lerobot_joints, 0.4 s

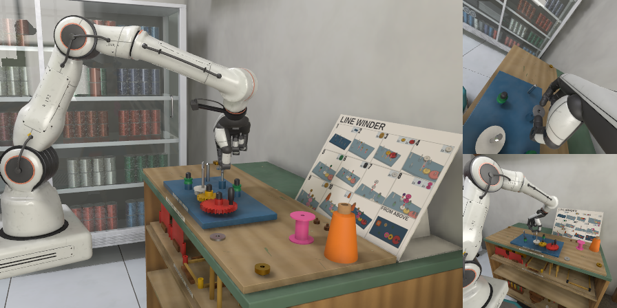R joints 31 18 93 12 90 -132, 570 -148 96, 0 0 -100, 46 89 0, 14, tips 24 42 154, 25 91 156, 9 64 91, -14 60 81, -31 59 74. Torso joints 290. Base. Camera -91 -1173 389, 55 81 -20, 83 -56 2
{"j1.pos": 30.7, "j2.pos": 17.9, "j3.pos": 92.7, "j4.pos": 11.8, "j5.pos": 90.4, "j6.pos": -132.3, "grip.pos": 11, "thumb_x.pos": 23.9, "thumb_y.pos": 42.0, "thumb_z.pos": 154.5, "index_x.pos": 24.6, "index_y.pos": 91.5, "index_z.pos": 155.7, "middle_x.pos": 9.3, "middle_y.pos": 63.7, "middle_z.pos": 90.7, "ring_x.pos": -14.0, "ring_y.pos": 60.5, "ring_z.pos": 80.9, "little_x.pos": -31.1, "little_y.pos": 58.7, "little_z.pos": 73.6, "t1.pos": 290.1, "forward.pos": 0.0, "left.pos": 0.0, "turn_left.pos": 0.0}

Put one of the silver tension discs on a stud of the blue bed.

{"j1.pos": 30.7, "j2.pos": 19.3, "j3.pos": 94.7, "j4.pos": 13.5, "j5.pos": 87.0, "j6.pos": -133.1, "grip.pos": 0, "thumb_x.pos": 25.0, "thumb_y.pos": 47.7, "thumb_z.pos": 152.7, "index_x.pos": 25.8, "index_y.pos": 84.8, "index_z.pos": 153.6, "middle_x.pos": 9.3, "middle_y.pos": 63.9, "middle_z.pos": 89.8, "ring_x.pos": -14.1, "ring_y.pos": 60.8, "ring_z.pos": 79.6, "little_x.pos": -30.7, "little_y.pos": 58.9, "little_z.pos": 72.8, "t1.pos": 289.8, "forward.pos": -0.1, "left.pos": 0.1, "turn_left.pos": 0.0}
